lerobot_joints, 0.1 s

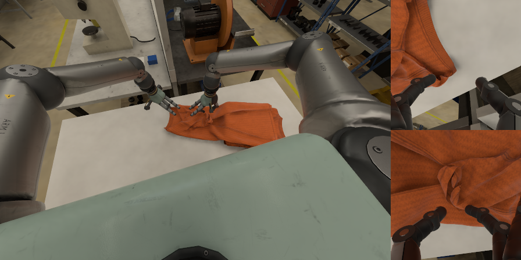R joints 84 37 -109 92 -68 -6 63, 530 -221 85, 0 0 -100, 15 99 0, 28, tips 0 -24 145, 23 98 133, 0 22 147, -23 101 130. L joints 88 10 -117 66 -51 8 13, 639 26 96, 11 -18 -98, 74 67 -4, 61, tips 0 40 145, 23 -103 129, 0 -39 147, -23 -103 129. Torso joints 853. Base. Camera 117 -19 738, 42 -13 -90, -29 -96 0
{"right_j1.pos": 83.9, "right_j2.pos": 37.3, "right_j3.pos": -108.7, "right_j4.pos": 91.7, "right_j5.pos": -67.6, "right_j6.pos": -5.8, "right_j7.pos": 63.0, "right_grip.pos": 22, "right_thumb_x.pos": 0.0, "right_thumb_y.pos": -23.6, "right_thumb_z.pos": 144.6, "right_index_x.pos": 23.0, "right_index_y.pos": 98.1, "right_index_z.pos": 133.1, "right_middle_x.pos": 0.0, "right_middle_y.pos": 21.7, "right_middle_z.pos": 146.6, "right_ring_x.pos": -23.0, "right_ring_y.pos": 101.5, "right_ring_z.pos": 130.3, "left_j1.pos": 87.5, "left_j2.pos": 9.8, "left_j3.pos": -116.9, "left_j4.pos": 65.6, "left_j5.pos": -51.3, "left_j6.pos": 8.5, "left_j7.pos": 12.9, "left_grip.pos": 49, "left_thumb_x.pos": 0.0, "left_thumb_y.pos": 40.2, "left_thumb_z.pos": 145.0, "left_index_x.pos": 23.0, "left_index_y.pos": -102.9, "left_index_z.pos": 128.8, "left_middle_x.pos": 0.0, "left_middle_y.pos": -38.8, "left_middle_z.pos": 146.6, "left_ring_x.pos": -23.0, "left_ring_y.pos": -102.5, "left_ring_z.pos": 129.3, "t1.pos": 852.7, "forward.pos": 0.0, "left.pos": 0.0, "turn_left.pos": 0.0}

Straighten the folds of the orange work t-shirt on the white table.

{"right_j1.pos": 82.3, "right_j2.pos": 37.5, "right_j3.pos": -107.7, "right_j4.pos": 91.8, "right_j5.pos": -67.5, "right_j6.pos": -7.4, "right_j7.pos": 69.7, "right_grip.pos": 22, "right_thumb_x.pos": 0.0, "right_thumb_y.pos": -23.5, "right_thumb_z.pos": 144.7, "right_index_x.pos": 23.0, "right_index_y.pos": 102.8, "right_index_z.pos": 128.6, "right_middle_x.pos": 0.0, "right_middle_y.pos": 21.8, "right_middle_z.pos": 146.5, "right_ring_x.pos": -23.0, "right_ring_y.pos": 103.0, "right_ring_z.pos": 129.6, "left_j1.pos": 87.5, "left_j2.pos": 9.8, "left_j3.pos": -116.9, "left_j4.pos": 65.6, "left_j5.pos": -51.3, "left_j6.pos": 8.5, "left_j7.pos": 12.9, "left_grip.pos": 49, "left_thumb_x.pos": 0.0, "left_thumb_y.pos": 41.0, "left_thumb_z.pos": 145.0, "left_index_x.pos": 23.0, "left_index_y.pos": -103.1, "left_index_z.pos": 128.5, "left_middle_x.pos": 0.0, "left_middle_y.pos": -38.8, "left_middle_z.pos": 146.6, "left_ring_x.pos": -23.0, "left_ring_y.pos": -102.5, "left_ring_z.pos": 129.4, "t1.pos": 852.7, "forward.pos": 0.0, "left.pos": 0.1, "turn_left.pos": 0.0}
